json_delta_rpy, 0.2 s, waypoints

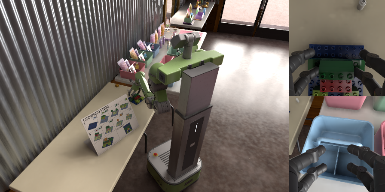R 539 -354 226, 45 47 -76, 72 -69 0, 36, tips 18 -26 147, 18 26 147, -18 26 147, -18 -26 147. L 513 147 51, 32 9 -94, 29 -96 0, 75, tips 18 46 146, 18 -45 147, -18 -38 146, -18 37 146. Base. Camera -923 960 1279, 67 -43 -60, -54 -84 1

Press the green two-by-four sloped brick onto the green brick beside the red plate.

{"right": {"position": {"x": 1.3, "y": 0.3, "z": -0.6}, "rotation": {"roll": 0.0, "pitch": 0.1, "yaw": 0.0}, "thumb": {"thumb_x": 0.0, "thumb_y": 0.0, "thumb_z": 0.4}, "index": {"index_x": 0.0, "index_y": 0.3, "index_z": 0.1}, "middle": {"middle_x": 0.0, "middle_y": 0.3, "middle_z": 0.1}, "ring": {"ring_x": 0.0, "ring_y": -0.3, "ring_z": 0.1}}, "left": {"position": {"x": -0.9, "y": 1.1, "z": -10.1}, "rotation": {"roll": 0.1, "pitch": 0.5, "yaw": 0.0}, "index": {"index_x": 0.0, "index_y": -0.3, "index_z": 0.0}, "middle": {"middle_x": 0.0, "middle_y": 16.2, "middle_z": -1.4}, "ring": {"ring_x": 0.0, "ring_y": -14.5, "ring_z": -1.6}}, "base": {"forward": 0.0, "left": -0.1, "turn_left": 0.0}}
